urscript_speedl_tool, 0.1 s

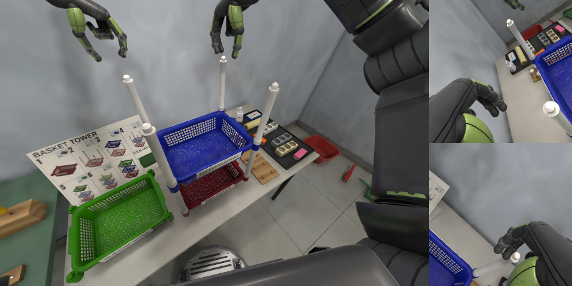R 34 117 460, 1 100 0, -64 0 77, 46, tips 15 17 124, 24 77 125, 6 77 125, -10 40 66, -21 39 59. L -286 121 442, 0 100 0, -76 0 -64, 45, tips 15 -17 124, 23 -77 125, 6 -77 125, -10 -40 66, -22 -39 60. Base. Head -10 47. Camera 693, 0 73 68, 100 0 0

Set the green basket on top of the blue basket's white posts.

speedl(in_tool([-0.012, -0.001, 0.003, 0.00, 0.00, 0.00]), a=5) # right
rq_move(134) # right
set_thumb([0.000, 0.000, 0.000]) # right
set_index([0.000, 0.000, 0.000]) # right
set_middle([0.000, 0.000, 0.000]) # right
set_ring([0.000, 0.000, 0.000]) # right
set_little([0.000, 0.000, 0.000]) # right
speedl(in_tool([0.003, -0.012, 0.000, 0.00, 0.00, 0.00]), a=5) # left
rq_move(136) # left
set_thumb([0.000, 0.000, 0.000]) # left
set_index([0.000, 0.000, 0.000]) # left
set_middle([0.000, 0.000, 0.000]) # left
set_ring([0.000, 0.000, 0.000]) # left
set_little([0.000, 0.000, 0.000]) # left
set_base([-0.010, 0.017, -0.01])
set_head([0.00, 0.00])
